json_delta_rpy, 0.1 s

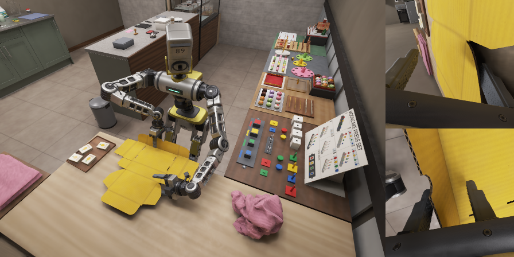R 324 -15 885, 26 2 -97, 96 5 26, 46. L 566 153 904, 7 -93 -36, 30 36 -88, 84. Base. Camera 943 540 1780, -65 -32 -69, -45 89 0

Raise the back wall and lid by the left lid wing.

{"right": {"position": {"x": -0.9, "y": -0.5, "z": 2.7}}}
